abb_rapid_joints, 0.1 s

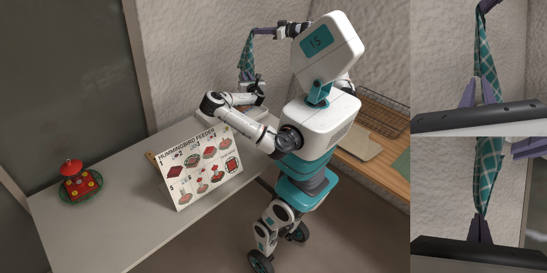R joints 114 48 -65 113 -118 75 54, 556 -149 578, 94 25 -24, -26 97 0, 2. L joints 113 26 -111 126 4 -61 -69, 528 -70 371, 83 -56 -7, -56 -83 1, 19. Torso joints 401. Base. Camera -314 923 1120, 56 -46 -69, -64 -77 0
T_ROB_R: MoveAbsJ [113.9,48.2,-65.3,113.2,-118.1,75.1,53.5], vmax, fine, tool0;
T_ROB_R: g_MoveTo 1.9;
T_ROB_L: MoveAbsJ [112.8,25.5,-111.0,125.9,4.2,-60.9,-68.6], vmax, fine, tool0;
T_ROB_L: g_MoveTo 18.6;
Set_torso [400.6];
Set_base [0.0,0.0,0.0];

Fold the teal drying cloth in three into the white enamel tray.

T_ROB_R: MoveAbsJ [113.9,48.2,-65.3,113.2,-118.2,75.2,53.7], vmax, fine, tool0;
T_ROB_R: g_MoveTo 0.0;
T_ROB_L: MoveAbsJ [112.1,30.0,-111.6,125.3,-0.4,-51.9,-68.5], vmax, fine, tool0;
